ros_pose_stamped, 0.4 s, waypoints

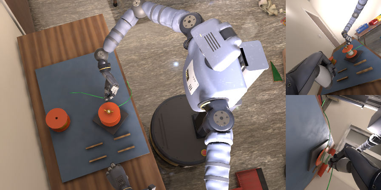R 514 -62 908, 50 79 -35, -86 48 -14, 0, tips 17 46 125, 26 51 126, 7 48 126, -10 43 56, -22 42 51. L 499 305 981, 17 -47 -87, -30 81 -50, 0, tips 21 -45 81, 17 -48 124, 6 -43 75, -10 -40 66, -23 -38 60. Base. Camera 429 506 2355, -7 -36 -93, -99 15 1
right_pose: {position: {x: 0.5136, y: -0.0622, z: 0.9077}, orientation: {x: -0.450, y: 0.687, z: 0.235, w: 0.520}}
right_gripper: {position: 0.0000}
right_thumb: {thumb_x: 0.0171, thumb_y: 0.0461, thumb_z: 0.1249}
right_index: {index_x: 0.0261, index_y: 0.0512, index_z: 0.1260}
right_middle: {middle_x: 0.0070, middle_y: 0.0481, middle_z: 0.1257}
right_ring: {ring_x: -0.0101, ring_y: 0.0434, ring_z: 0.0558}
right_little: {little_x: -0.0219, little_y: 0.0420, little_z: 0.0510}
left_pose: {position: {x: 0.4987, y: 0.3054, z: 0.9814}, orientation: {x: -0.170, y: 0.951, z: -0.255, w: 0.046}}
left_gripper: {position: 0.0000}
left_thumb: {thumb_x: 0.0207, thumb_y: -0.0446, thumb_z: 0.0805}
left_index: {index_x: 0.0172, index_y: -0.0476, index_z: 0.1245}
left_middle: {middle_x: 0.0061, middle_y: -0.0435, middle_z: 0.0745}
left_ring: {ring_x: -0.0104, ring_y: -0.0400, ring_z: 0.0657}
left_little: {little_x: -0.0226, little_y: -0.0385, little_z: 0.0595}
base: {forward: 0.0000, left: 0.0000, turn_left: 0.000}

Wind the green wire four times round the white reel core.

right_pose: {position: {x: 0.5144, y: -0.0635, z: 0.9077}, orientation: {x: -0.450, y: 0.687, z: 0.234, w: 0.520}}
right_gripper: {position: 0.0376}
right_thumb: {thumb_x: 0.0147, thumb_y: 0.0183, thumb_z: 0.1238}
right_index: {index_x: 0.0235, index_y: 0.0745, index_z: 0.1253}
right_middle: {middle_x: 0.0063, middle_y: 0.0730, middle_z: 0.1249}
right_ring: {ring_x: -0.0101, ring_y: 0.0402, ring_z: 0.0651}
right_little: {little_x: -0.0208, little_y: 0.0398, little_z: 0.0583}
left_pose: {position: {x: 0.4990, y: 0.3050, z: 0.9813}, orientation: {x: -0.170, y: 0.951, z: -0.254, w: 0.046}}
left_thumb: {thumb_x: 0.0211, thumb_y: -0.0451, thumb_z: 0.0803}
left_index: {index_x: 0.0176, index_y: -0.0475, index_z: 0.1246}
left_middle: {middle_x: 0.0062, middle_y: -0.0432, middle_z: 0.0748}
left_ring: {ring_x: -0.0104, ring_y: -0.0400, ring_z: 0.0656}
left_little: {little_x: -0.0225, little_y: -0.0385, little_z: 0.0594}
base: {forward: 0.0001, left: 0.0000, turn_left: 0.000}
